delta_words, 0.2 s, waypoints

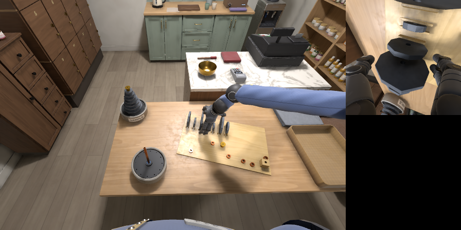R 203 844 653, -18 93 33, -13 31 -94, 149, tips 0 -87 177, 15 85 178, -15 85 178. Base. Head 0 50. Camera 1728, 0 77 64, 100 0 0

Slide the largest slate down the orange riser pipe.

R close 5t500504500i500500500m500490502 B500500500
